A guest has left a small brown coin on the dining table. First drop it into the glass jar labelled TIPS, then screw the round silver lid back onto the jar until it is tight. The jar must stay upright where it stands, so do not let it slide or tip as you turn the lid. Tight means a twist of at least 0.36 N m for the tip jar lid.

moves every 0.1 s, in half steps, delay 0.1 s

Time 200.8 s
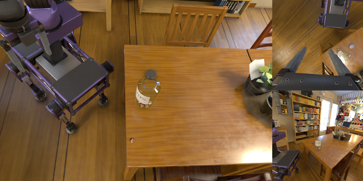C560 R440632347500600499568500574080e413576431

hold
R511502497
R527504493500502500494
R547526487
R560554483499502498496
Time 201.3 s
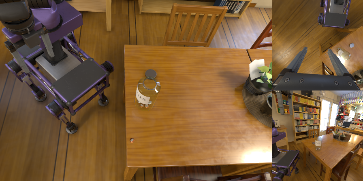C560 R443633346500600499568500573074e414576429

R572580477499502498500
R576590477497504497495
R578598477
R576598478497504497496
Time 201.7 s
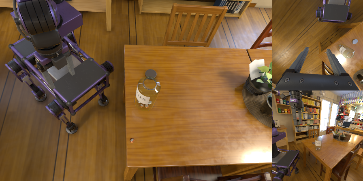C560 R459651341502600498570500572065e419580422

R576600478
R575602480499504498495
R573602480497504497500
R572602479497504497496
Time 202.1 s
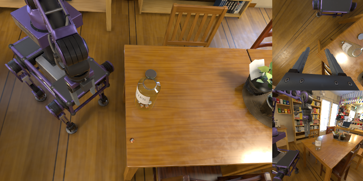C560 R475672336503600497572500570056e427587412

R570600479497504497500
R570604477497504497495
R570604479497504497500
R570606479497504497500
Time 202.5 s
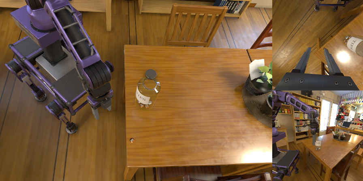C560 R490694332504600496574500568047e438598402

R568606478496504499500
R565604480496504499500
R565606480497504497500
R563606479
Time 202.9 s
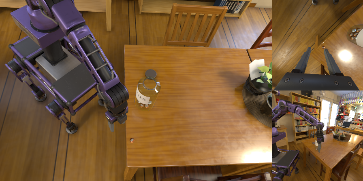C560 R505717328505600494576500565047e449616394

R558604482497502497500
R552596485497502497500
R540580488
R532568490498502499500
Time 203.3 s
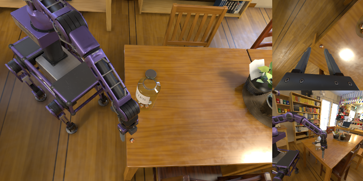C560 R517738324506600493577500564047e459637390

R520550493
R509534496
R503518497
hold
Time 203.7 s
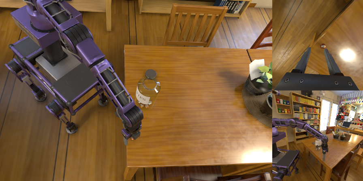C560 R520748323506599492577500564047e463651389

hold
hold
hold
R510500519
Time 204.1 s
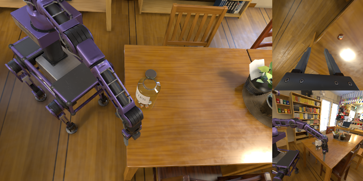C560 R520749323506599492577500564047e463652389

R520502536
R520500534
R511500521
R505500512
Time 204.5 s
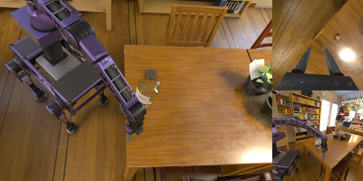C560 R524749328506599492577500564047e465649391

hold
hold
hold
R504500516
R508500533
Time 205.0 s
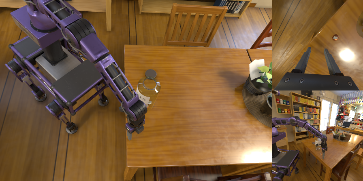C560 R524749329506599492577500564047e465648392

R513498553
R515500562
R515498560
R511498546
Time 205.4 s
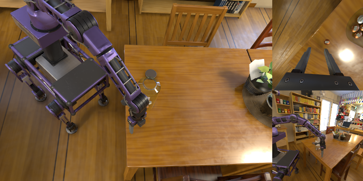C560 R527749339506599492577500564047e467640396

R508500531
R505502520
R501500511
R501498504
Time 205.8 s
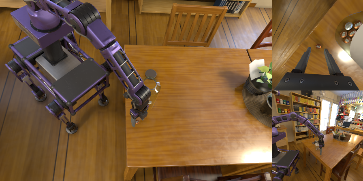C560 R529749347506599492577500564047e469636399

hold
hold
hold
R500504500
R500510500
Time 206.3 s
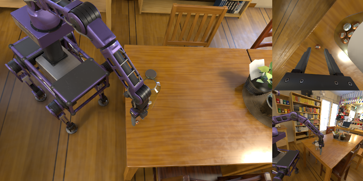C560 R529749347506599492577500564047e469636400

R500512500
R500510500
R502510501
R502512501
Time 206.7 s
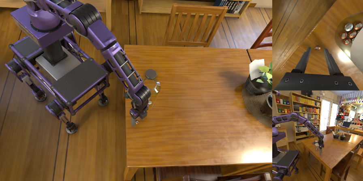C560 R529751348506599492577500564047e470637399

R500512500
R498512499
R500500500
hold
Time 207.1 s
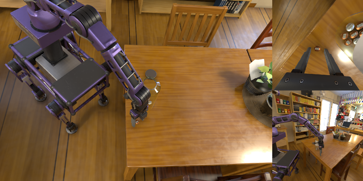C560 R529752348507599492577500564047e470639399

hold
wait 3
R500500500500500500460
R498500499500500500460
R498502499500500500460
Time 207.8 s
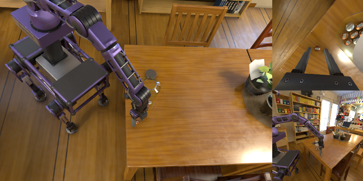C560 R529752348506599492577500564046e470639399

R499502498500500500469
hold
hold
hold
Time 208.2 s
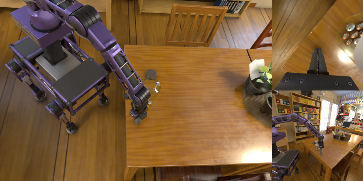C560 R529752347506599492577500564001e470638399

R501492498
R499482496
R500478494
R499482496
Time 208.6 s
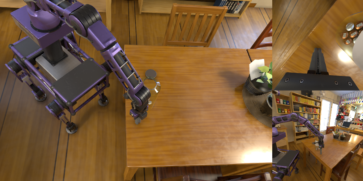C560 R529750347506599492577500564001e469637399

hold
hold
R500500500
hold
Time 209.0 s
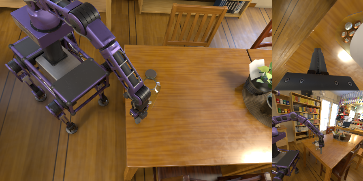C560 R529748346506599492577500564001e469636399

R501496498
R498478493
R497456489
R497428487
R497404489500498500500
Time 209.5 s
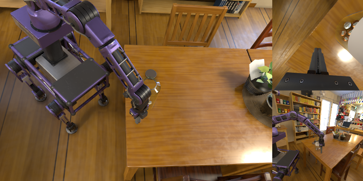C560 R528743345507599492577500564001e468633399

R497388495502488501500
R500382506503478503500
R507382522505466505500
R513386538505456505500
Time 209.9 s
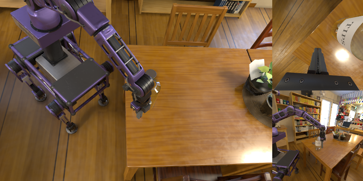C560 R528721344507600493572500570001e463621401

R517402560505454505500
R522420580504454507500
R526448591504456507500
R524476589502462507500
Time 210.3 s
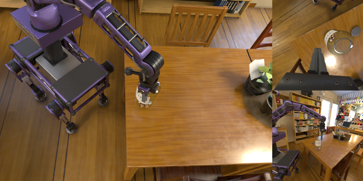C560 R531699357504600498545500589001e461611407

R521500578503468505500
R517510560501476504500
R512514542501486502500
R507510527
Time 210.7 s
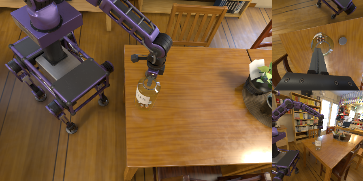C560 R536697373500600500522500598001e463607414

R503504511
hold
hold
hold
R500500500500500500525
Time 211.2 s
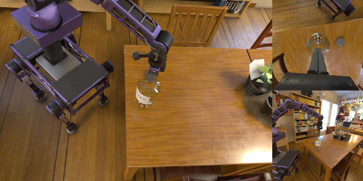C560 R537699377500600500520500598001e463607415

hold
hold
hold
R501498511500498500500
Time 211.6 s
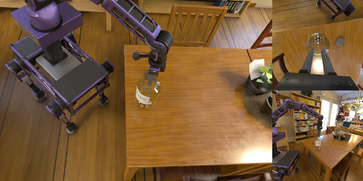C560 R537699377500600500520500598025e463607415

R506492531500492500500
R513488559500482500508
R520488584500470500500
R523500603500460500518
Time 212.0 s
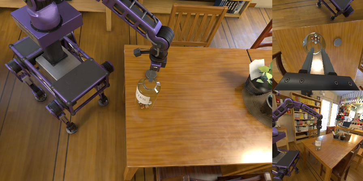C560 R539697383500600500513500599032e463604417

R525518612500456500500
R525544610500454500520
R520568596500454500500
R517590579502456501515
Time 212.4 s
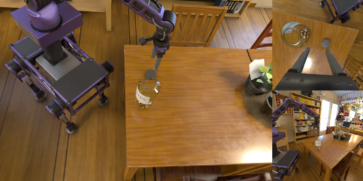C560 R544701406500600500482501598064e466602425

R513608561502460501500
R510612542500470500500
R505606528
R502588515
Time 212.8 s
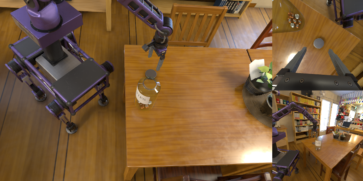C560 R547723420499600500454500589079e474611426

R500574506
R499554502
R500536500
R500518500
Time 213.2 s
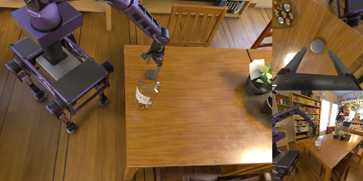C560 R547739422499600500454500589079e480620426

R500508500
hold
R500500500
hold
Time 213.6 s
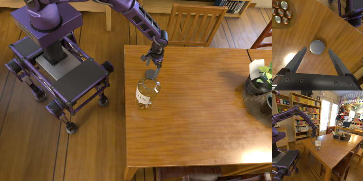C560 R547742422500600500454500589079e481621426

R502504501
R504514501
R504526501
R502536501
R502536499
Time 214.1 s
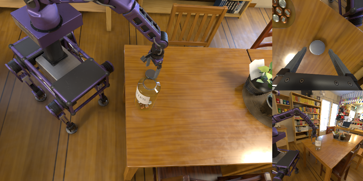C560 R548745422500600500454500589079e482623426

R500530500
R500522500
R500514500
R502508501
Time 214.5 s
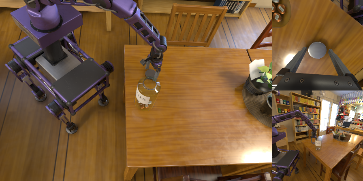C560 R548751422500600500454500589079e484628426

hold
hold
R501500498500500500460
R500500500500500500460
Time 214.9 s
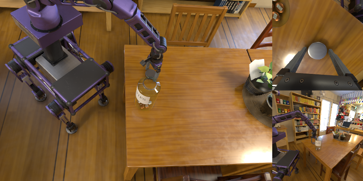C560 R548752422500600500454500589079e484629426

R500500500500500500460
R500500500500500500490
R500500500500500500490
R500500500500500500490
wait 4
R498480499
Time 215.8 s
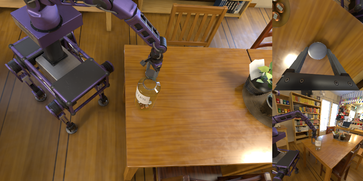C560 R548752422500600500454500589065e484629426

R499456498500498500500
R499426496500484500500
R498410493502470501500
R498396485502460501500
